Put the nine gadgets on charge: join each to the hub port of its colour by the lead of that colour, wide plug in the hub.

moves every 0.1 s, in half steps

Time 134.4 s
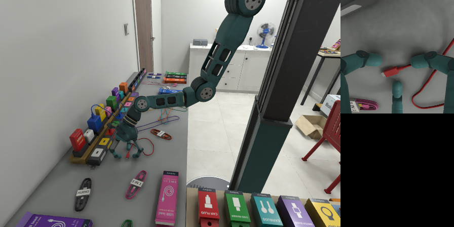C531 R453642397494599489582511556055t500464642i530517639m469518641e535575425

Ri517510505m490506503
Ri515509505
Ri514508506m494503503
Rt500499501
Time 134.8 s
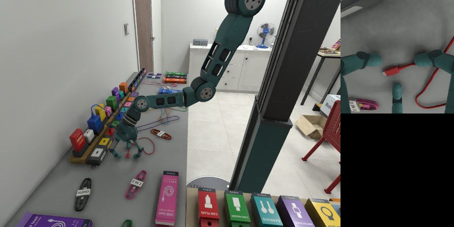C531 R453641397494599489582511556061t500464643i534520640m464521642e535575425

Ri512507507m497502503
Ri512507507
Rm499501502
Ri511507507m499500502
Rm500500501
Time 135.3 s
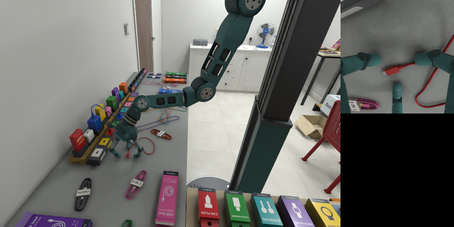C531 R453641397494599490582511556062t500463644i534519642m464521644e535575425

R504520504498500498500i511506507m501500501
Rm502499501
hold
Rm503498500
R506522502m503498499
Ri511506507
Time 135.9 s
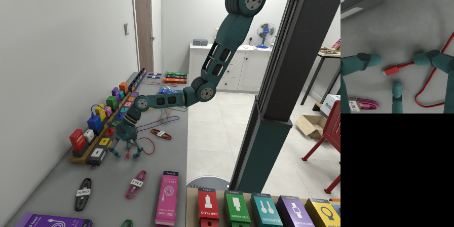C531 R453641397493599490582511556059t500463644i533519643m467519644e535575425

Rm502499499
hold
Rm500500499
hold
R506518500i512507506
R506510500
R506498502
